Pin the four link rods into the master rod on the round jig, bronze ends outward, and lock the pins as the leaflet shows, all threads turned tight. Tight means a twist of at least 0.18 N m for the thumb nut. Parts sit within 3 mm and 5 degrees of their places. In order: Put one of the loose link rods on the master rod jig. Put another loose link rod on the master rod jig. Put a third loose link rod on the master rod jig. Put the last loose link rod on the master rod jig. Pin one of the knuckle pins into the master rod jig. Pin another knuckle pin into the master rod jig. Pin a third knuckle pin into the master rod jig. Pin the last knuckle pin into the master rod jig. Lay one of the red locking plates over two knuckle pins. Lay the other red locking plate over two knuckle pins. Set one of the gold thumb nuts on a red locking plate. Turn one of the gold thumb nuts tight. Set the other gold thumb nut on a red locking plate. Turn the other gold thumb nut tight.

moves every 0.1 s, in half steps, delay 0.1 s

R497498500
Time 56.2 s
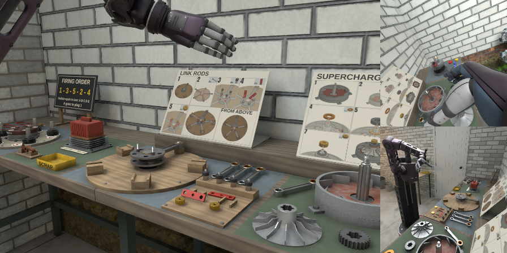C512 R514493425567546558562507422080t513490603i518589604m503590605r489590602l476588586e464452356

hold
Ri501500500r500491501l500498501
Rm501500500r500464495l502480506
R497500503i502500500m502500500r502446473l505455497
Rr502456456l506448473
Rl504466460
hold
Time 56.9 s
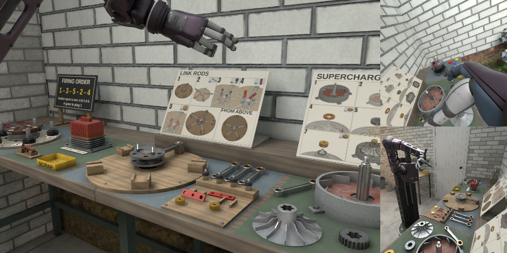C512 R514493426567546558562507422080t513490603i520589604m505590605r491534569l482535574e464452356

Rl500500487
Rr500500498l501500498
R496500501r500500498l500500498
R493506504504500504500l500501498
R488518511509498513500r500500498
R482532519516496523500
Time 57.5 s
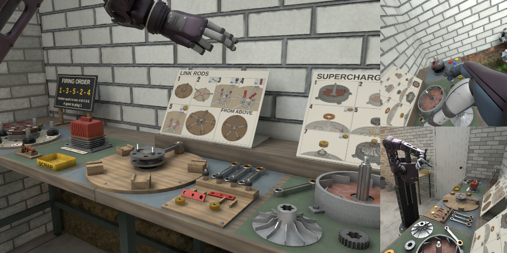C512 R513493426567546558562508422080t513489603i520589604m505590605r491533558l482532551e464452356

R475544526522496534500
R464554535532496544500r500501499
R453560540538498554500e533526495
R440562547543500566500e537530493
R425558552549504577500e542538489
